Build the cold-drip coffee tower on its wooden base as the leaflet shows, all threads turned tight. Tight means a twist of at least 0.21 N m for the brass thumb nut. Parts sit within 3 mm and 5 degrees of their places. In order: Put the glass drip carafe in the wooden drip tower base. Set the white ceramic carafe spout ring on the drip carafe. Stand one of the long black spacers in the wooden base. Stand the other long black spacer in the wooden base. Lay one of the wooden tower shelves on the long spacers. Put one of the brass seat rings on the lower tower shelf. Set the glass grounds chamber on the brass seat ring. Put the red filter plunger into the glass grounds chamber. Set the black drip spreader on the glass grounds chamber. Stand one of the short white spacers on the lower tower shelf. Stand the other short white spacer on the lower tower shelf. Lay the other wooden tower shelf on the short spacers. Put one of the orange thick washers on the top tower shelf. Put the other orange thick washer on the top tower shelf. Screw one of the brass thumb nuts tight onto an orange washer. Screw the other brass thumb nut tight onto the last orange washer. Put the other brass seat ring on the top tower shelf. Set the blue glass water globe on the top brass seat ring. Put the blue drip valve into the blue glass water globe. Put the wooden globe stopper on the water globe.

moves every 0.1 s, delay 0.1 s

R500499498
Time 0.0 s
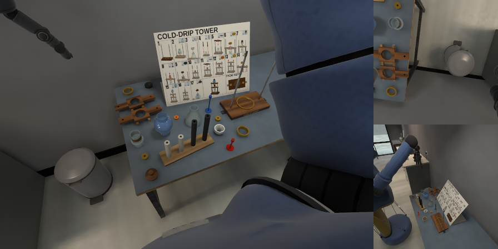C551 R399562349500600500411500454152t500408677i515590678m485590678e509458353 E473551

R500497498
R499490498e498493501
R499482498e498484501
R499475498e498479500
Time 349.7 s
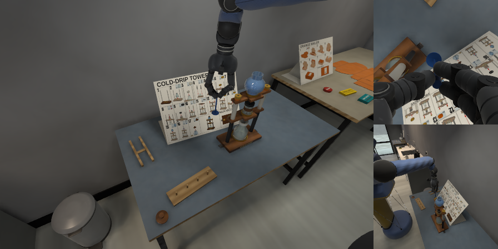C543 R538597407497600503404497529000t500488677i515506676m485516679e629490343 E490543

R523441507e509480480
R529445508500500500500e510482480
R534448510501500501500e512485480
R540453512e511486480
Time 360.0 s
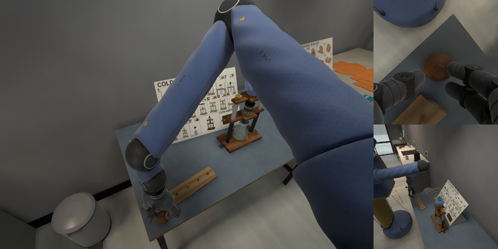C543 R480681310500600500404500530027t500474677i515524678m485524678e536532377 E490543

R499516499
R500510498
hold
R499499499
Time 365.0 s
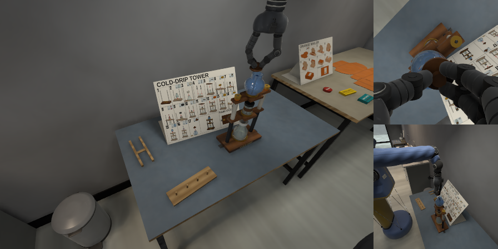C543 R577573419499600500404499529007t500485676i515514677m485515678e637476327 E490543

R509507510
R503511505
R500508501
R499502499
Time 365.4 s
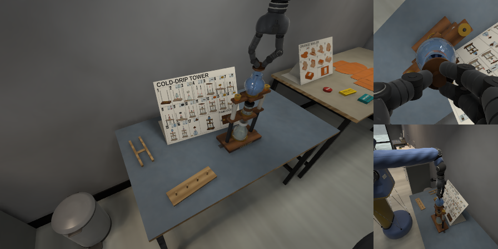C543 R580577422500600500404500529007t500485676i515514677m485515678e636478329 E490543

hold
hold
Rt500506498m500492497
hold
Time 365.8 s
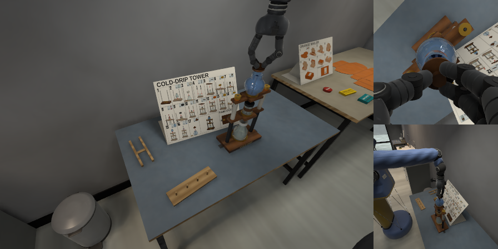C543 R580577422500600500404500529007t500485676i515514677m485515678e637478329 E490543

R499499498501500500500
R500501497501500501500
R501502495501500502500
R501502495502500502500
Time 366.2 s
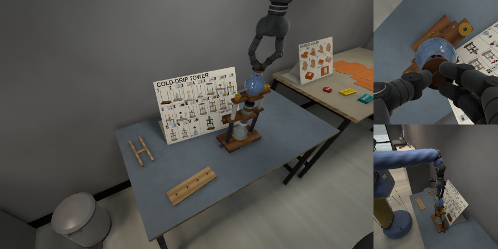C543 R581578422499600501404498529007t500484676i515514677m485515678e639480328 E490543

R501502496
R500503497
R499503498
R499503498
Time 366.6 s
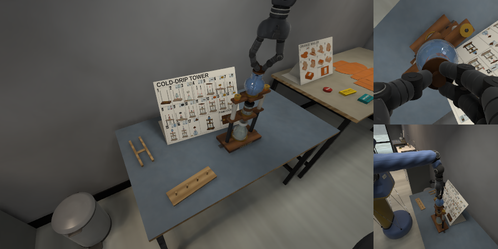C543 R581580421498600503404497529007t500484676i515514677m485515678e641481327 E490543

R499503498
R499503498
R499502499
R499500499
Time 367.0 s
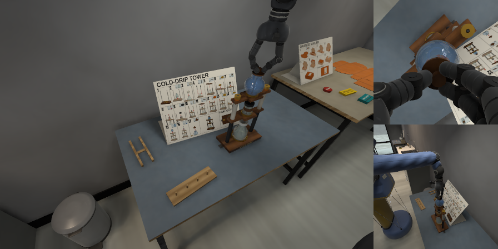C543 R581582421498600503404497529007t500484676i515514677m485515678e642482327 E490543

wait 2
Rt500503499i500498500m500496499
Rt500500501i500499500m500499500
Rt500498500i500502500m500502500
Rt500497500i500503500m500503500
Rt500496500i500504500m500504500
Rt500491500i500509500m500508500
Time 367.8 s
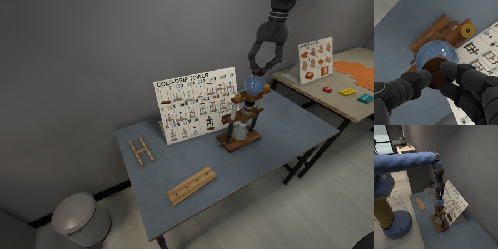C543 R581581421498600503404497529012t500482677i515516678m485517678e642482327 E490543

Rt500481500i500517500m500516500
Rt500472499i500523500m500522500
Rt500473500i500527501m500526500
Rt500477500i500525500m500524500
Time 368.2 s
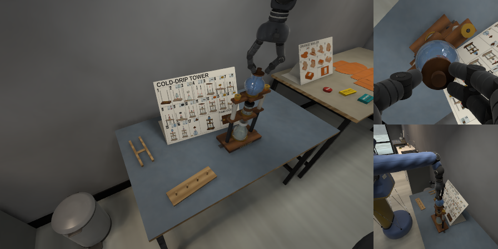C543 R581582421498600503404497529052t500460677i515534678m485535678e642482327 E490543

Rt500487500
hold
hold
hold
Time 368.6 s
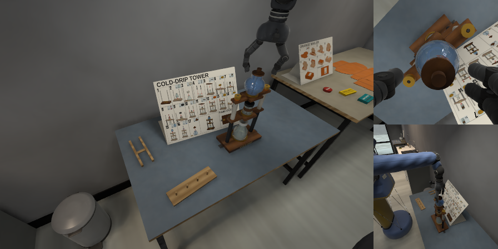C543 R581582421498600503404497529089t500443676i515555678m485555678e642482327 E490543

hold
Rm500501500
R498494498e498498499
R498487498e497495498
R498476498e496492497
R497467497e494488496
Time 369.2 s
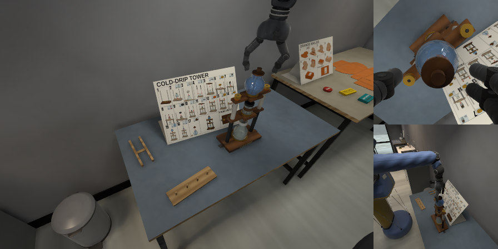C543 R581578421498600503404497529089t500443676i515555678m485555678e641479326 E490543

R494465493e494487494
R490470487500500500500e496489493
R484478479e499492492
R478485471e503494492
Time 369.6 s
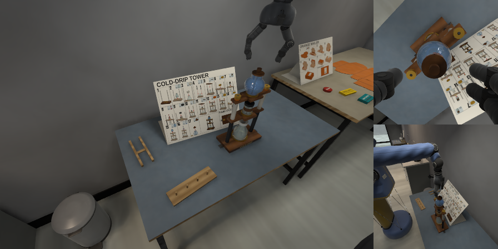C543 R578565417497600503404497529089t500443676i515555678m485555678e640474322 E490543

R472491463e505496491
R467493457e506497491
R466495456e505499493
R468495459e504498494
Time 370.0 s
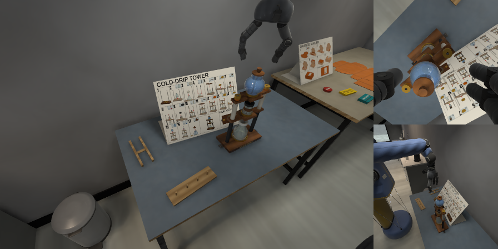C543 R566562401498600504404497529089t500443676i515555678m485555678e642471317 E490543

R475497467e503499496
R483498477e502500498
R489498486
hold
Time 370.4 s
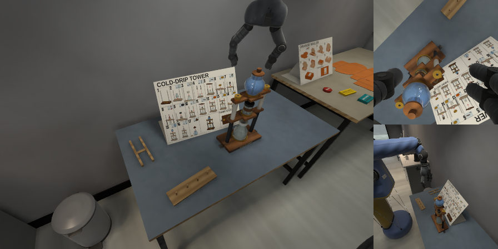C543 R557561389498600504404497529089t500443676i515555678m485555678e642470316 E490543

hold
R499499498
hold
hold
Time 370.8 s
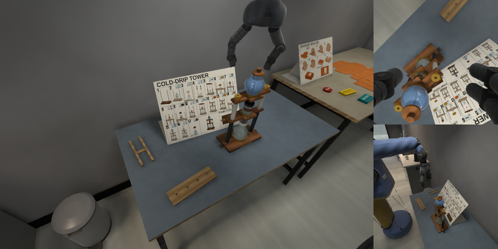C543 R556561388498600503404497529089t500443676i515555678m485555678e642470316 E490543

hold
R499498498
hold
hold
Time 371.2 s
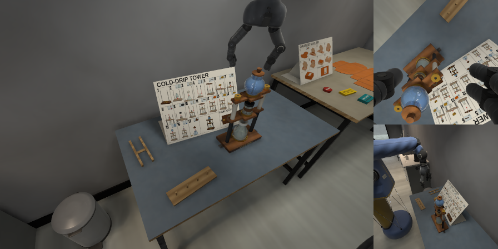C543 R556561388498600503404497529089t500443676i515555678m485555678e642470316 E490543

hold
hold
hold
hold
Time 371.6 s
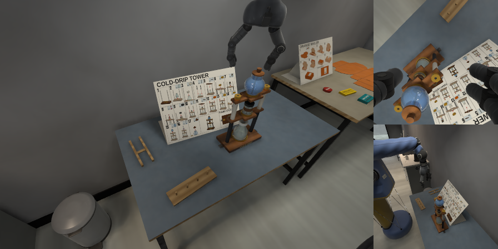C543 R556561388498600503404497529089t500443676i515555678m485555678e642470316 E490543

done
